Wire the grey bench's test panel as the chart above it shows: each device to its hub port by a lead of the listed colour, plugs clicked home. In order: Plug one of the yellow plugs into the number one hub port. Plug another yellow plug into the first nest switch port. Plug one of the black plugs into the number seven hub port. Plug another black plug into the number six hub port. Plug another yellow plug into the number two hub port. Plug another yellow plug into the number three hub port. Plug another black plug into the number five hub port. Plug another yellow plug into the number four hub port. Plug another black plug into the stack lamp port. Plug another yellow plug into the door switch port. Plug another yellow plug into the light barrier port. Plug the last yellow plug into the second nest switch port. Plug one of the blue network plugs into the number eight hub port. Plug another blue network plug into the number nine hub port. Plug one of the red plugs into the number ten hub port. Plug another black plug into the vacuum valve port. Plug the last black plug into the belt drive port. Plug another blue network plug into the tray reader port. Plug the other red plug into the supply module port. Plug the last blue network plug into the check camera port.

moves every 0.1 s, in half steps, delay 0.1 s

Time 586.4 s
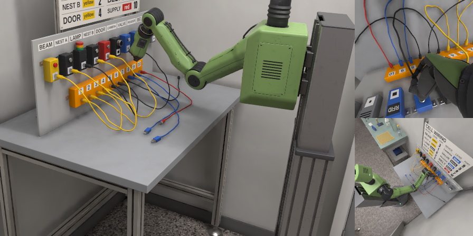C524 R463616694465534587481589458003t517535606i518560608m506546562r490544555e530627649

hold
R500500500498500499500
R500500500496502499500
R498498499494504498500
R496498499492506497500
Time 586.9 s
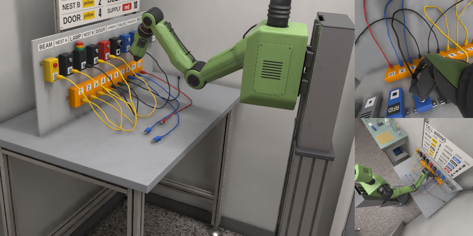C524 R463616694466536587481588457002t517535606i519560608m506545562r490544555e529626649

R494498500
R493498502496502499500
R493500502
R493500502
R492500504
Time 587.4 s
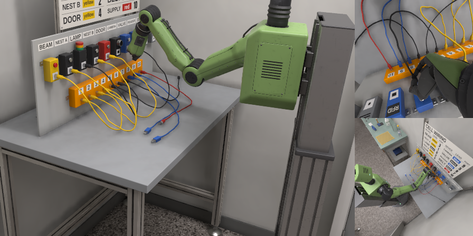C524 R462616694469539587481587454002t517535606i519560608m506545562r490544555e527624649

R492500504
R493500502
hold
R496500500500500500500t501510495i502490494m500500501
Rt501512494i502488493
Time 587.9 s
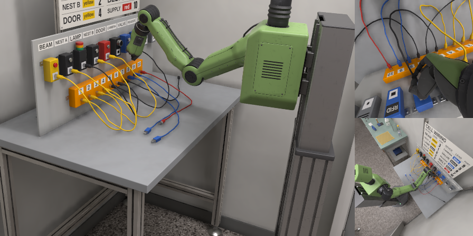C524 R461616695468539586481587454002t518535606i519559607m506545562r490544555e526623649

R497500501t501514493i502486492
R497498503t501517491i502484490
R492496504t502519489i503483488
R490496505i501483489
R488496504
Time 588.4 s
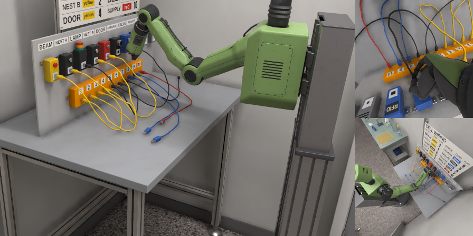C524 R460616695469540586481586453002t518535606i519559607m506545563r490544555e526622649

R487496506
R486496508499500502500
R486496510
R483498511
hold
